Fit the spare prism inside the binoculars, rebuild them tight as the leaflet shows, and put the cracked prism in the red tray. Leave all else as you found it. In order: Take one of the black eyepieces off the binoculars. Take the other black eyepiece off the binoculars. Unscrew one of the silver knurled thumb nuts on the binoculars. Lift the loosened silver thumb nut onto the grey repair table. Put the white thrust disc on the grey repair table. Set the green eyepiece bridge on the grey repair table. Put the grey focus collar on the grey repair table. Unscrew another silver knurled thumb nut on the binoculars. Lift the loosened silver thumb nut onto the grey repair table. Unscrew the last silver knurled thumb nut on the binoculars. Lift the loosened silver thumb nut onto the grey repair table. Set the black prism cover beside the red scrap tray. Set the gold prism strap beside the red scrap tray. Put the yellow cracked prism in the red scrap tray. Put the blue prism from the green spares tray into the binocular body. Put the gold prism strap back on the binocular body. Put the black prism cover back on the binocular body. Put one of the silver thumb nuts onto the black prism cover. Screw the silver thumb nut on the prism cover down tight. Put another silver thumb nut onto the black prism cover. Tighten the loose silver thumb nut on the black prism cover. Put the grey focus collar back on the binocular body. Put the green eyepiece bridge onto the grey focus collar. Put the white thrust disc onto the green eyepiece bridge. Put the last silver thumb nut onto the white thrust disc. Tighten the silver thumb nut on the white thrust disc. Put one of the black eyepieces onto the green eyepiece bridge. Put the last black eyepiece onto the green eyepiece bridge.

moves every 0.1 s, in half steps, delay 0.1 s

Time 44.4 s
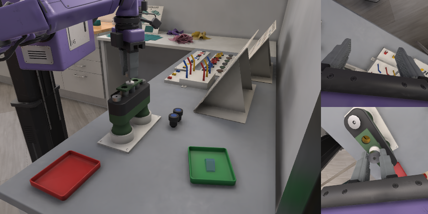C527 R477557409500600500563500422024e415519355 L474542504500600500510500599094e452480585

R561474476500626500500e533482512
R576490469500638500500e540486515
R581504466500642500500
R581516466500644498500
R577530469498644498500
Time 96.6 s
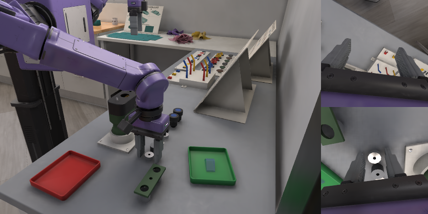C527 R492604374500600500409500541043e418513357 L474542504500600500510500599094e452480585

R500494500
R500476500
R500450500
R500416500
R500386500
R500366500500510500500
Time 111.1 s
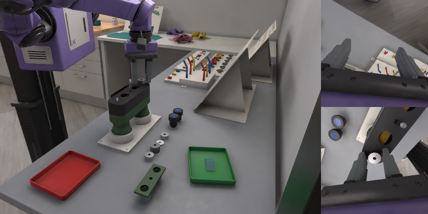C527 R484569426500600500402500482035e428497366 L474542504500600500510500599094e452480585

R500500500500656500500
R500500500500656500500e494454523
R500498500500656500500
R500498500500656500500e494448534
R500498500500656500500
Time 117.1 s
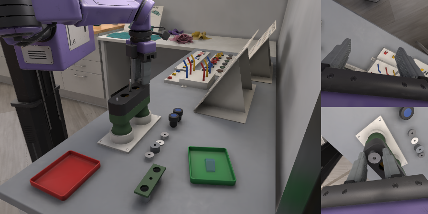C527 R484568426500600500565500424035e429509362 L474542504500600500510500599094e452480585

R498502500500548500500e500496502
R498500500500590500500
R500500500500624500500
R500498500500640500500e497474507
R500500500500646500500
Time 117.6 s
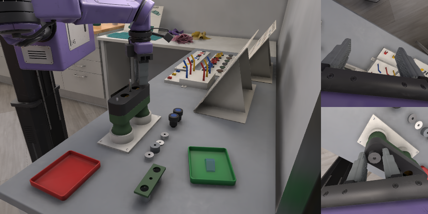C527 R484568426500600500518500402035e429507363 L474542504500600500510500599094e452480585

R500500500500648500500
R500500500500650500500e498474509
R500498500500650500500
R500498500500650500500
R500498500500650500500e496468511
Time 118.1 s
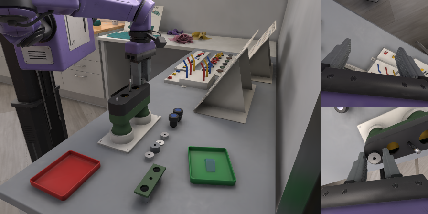C527 R484568426500600500428500430035e428502364 L474542504500600500510500599094e452480585

R500500500500650500500
R500500500500650500500
R500500500500648500500e497462517
R500498500500648500500
R500498500500648500500e496460521
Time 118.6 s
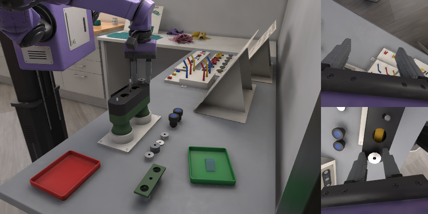C527 R484568426500600500401500511035e427496366 L474542504500600500510500599094e452480585

R500500500500650500500
R500500500500650500500e495454527
R500500500500650500500
R500498500500650500500e492448534
R500498500500650500500
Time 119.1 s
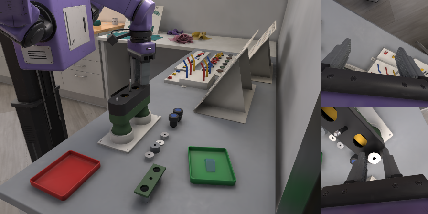C527 R484569426500600500454500589035e426487371 L474542504500600500510500599094e452480585

R500498500500650500500e492446542
R500500498500648500500
R500500500500648500500e492444553
R500500500500640500500
R500498500500602500500
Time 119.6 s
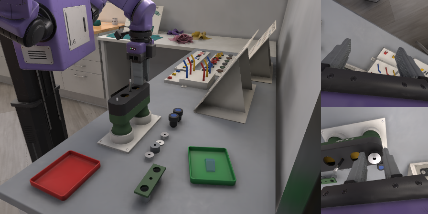C527 R484569426500600500548500588035e425477379 L474542504500600500510500599094e452480585

hold
hold
R500500498500508500500
hold
R500500500
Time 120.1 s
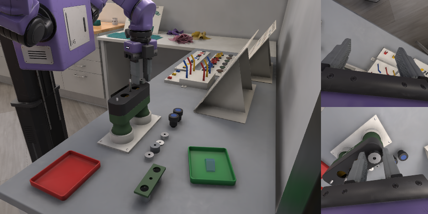C527 R484568426500600500576500565035e424471385 L474542504500600500510500599094e452480585

hold
hold
R500500500500500500486
hold
hold
hold
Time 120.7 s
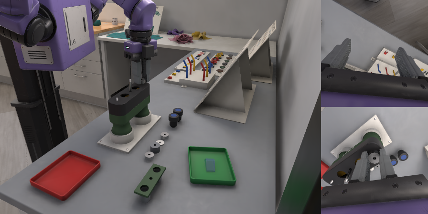C527 R484568426500600500576500565024e424471385 L474542504500600500510500599094e452480585

R500500500500490500496
R500500500500452500500e503522473
R500500500500410500500
R500500500500376500500e507554444
R500500500500360500500
R500500500500354500500e508562446
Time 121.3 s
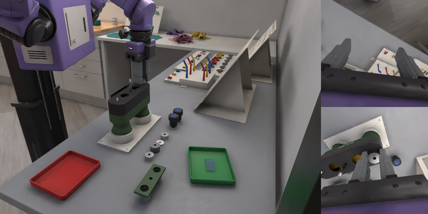C527 R484568426500600500549500587024e424475380 L474542504500600500510500599094e452480585

R500500500500352500500
R500500500500350500500
R500500500500350500500e507556462
R500500500500350500500
R500500500500352500500
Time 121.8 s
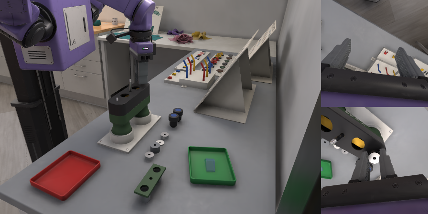C527 R484568426500600499447501585024e426488370 L474542504500600500510500599094e452480585

R500500500500352500500e507550474
R500500500500352500500
R500500500500350502500
R500500500500350502500e507542482
R500500500500350500500
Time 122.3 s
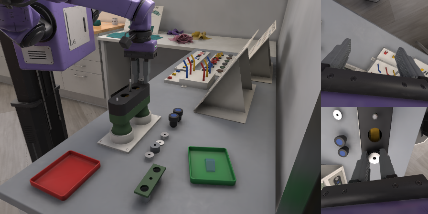C527 R484568426500600500400500503024e427497366 L474542504500600500510500599094e452480585

R500500500500350500500
R500500500500350500500e506536489
R500500500500350500500
R500500500500352500500
R500500500500352500500e504532491
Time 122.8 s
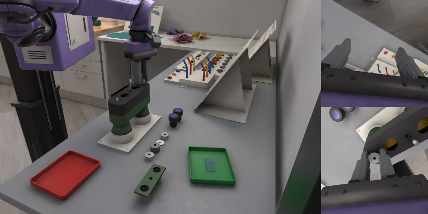C527 R484568426500600500442500418024e428503364 L474542504500600500510500599094e452480585

R498500500500352500500
R498500500500350500500
R498500500500350500500
R500498500500360500500e506528497
R500494500500398502500
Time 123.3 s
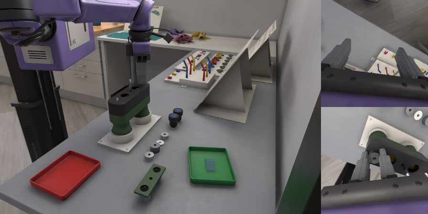C527 R484568426500600500535500407024e429508362 L474542504500600500510500599094e452480585

R500490500
R500482500
R500480500
R500482500
hold
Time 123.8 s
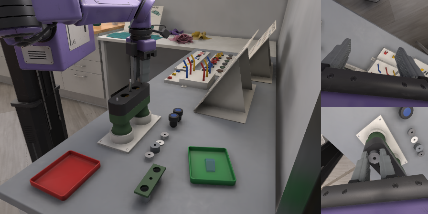C527 R484566426500600500565500424024e429510362 L474542504500600500510500599094e452480585

hold
hold
hold
R500476500500532500500
R504456497500566500500
R516438489500602498500
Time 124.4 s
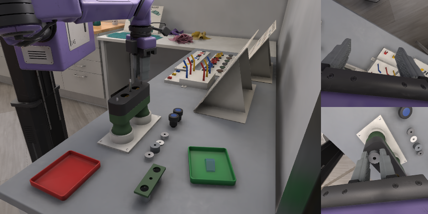C527 R484564426500600500560500420024e429507362 L474542504500600500510500599094e452480585

R532438475500624500500e494458511
R549454460498636500500e500464512
R563476449500642500500
R570498442498644500500
R574514441498646500500
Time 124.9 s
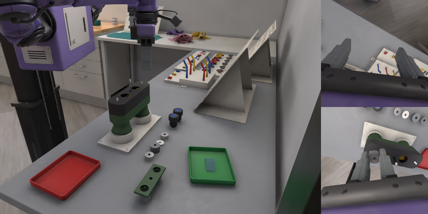C527 R491555420500600500483500402024e429501365 L474542504500600500510500599094e452480585

R571528444498646498500
R565544447498646498500e521492516
R554560455498646498500
R544574463500646498500
R530586474500644498500
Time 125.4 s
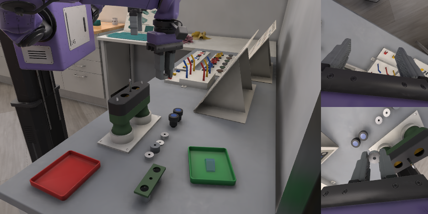C527 R503560411499600500414499449024e432498368 L474542504500600500510500599094e452480585

R519592484500640498500e521502512
R511600492500614498500e522512510
R503606495500584498500e524520508
R500616498500550500500e527532505
R500618500e529538504
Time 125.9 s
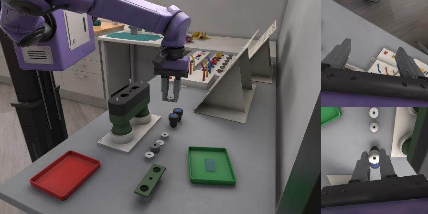C527 R507580407500600500406500534024e437500370 L474542504500600500510500599094e452480585

R498618500e529544504
R498610500e527544505
R498590500
R498566500
R498538500
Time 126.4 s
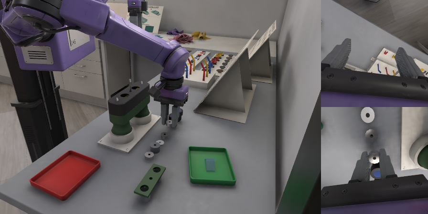C527 R507599407499600500409499541024e442506371 L474542504500600500510500599094e452480585

hold
hold
hold
hold
R500500502500500500518
hold
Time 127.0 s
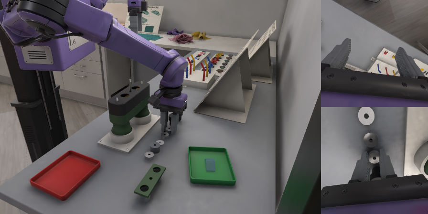C527 R507604407500600500409500541024e443508372 L474542504500600500510500599094e452480585

hold
R500500500
R500488500
R500464500
R500428500
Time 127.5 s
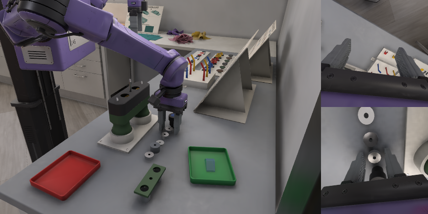C527 R507603407500600500409500541042e443508372 L474542504500600500510500599094e452480585

R500394500e469460490
R500366500e464452491
R500350500e462450493
R492344502
R482344501
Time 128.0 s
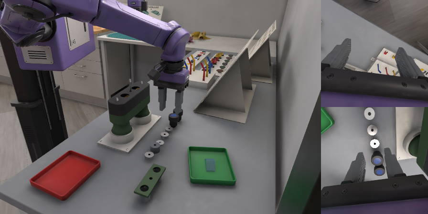C527 R507579407500600500409500541042e436499370 L474542504500600500510500599094e452480585

R458354504500500500530
R426370506
R394400508e408478465
R368432511e395502453
R363478510e403530450
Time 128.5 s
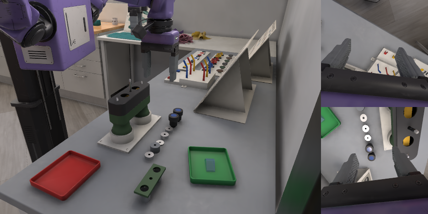C527 R494556408501600500409501541072e421492365 L474542504500600500510500599094e452480585

R376522510
R408564508
R444592507
R473600505
R490588502
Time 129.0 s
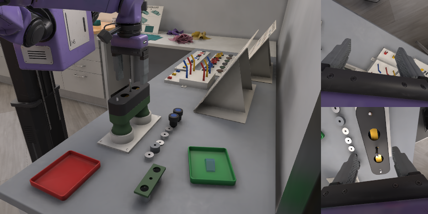C527 R477566409501600500409501541072e411501358 L474542504500600500510500599094e452480585

R496562501
hold
R498516500
hold
hold
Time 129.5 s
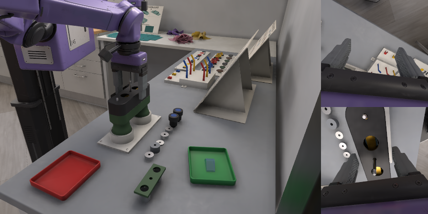C527 R476573409500600500409500541072e412503358 L474542504500600500510500599094e452480585

R500500500
hold
R500498500500500500479
hold
hold
R500500500
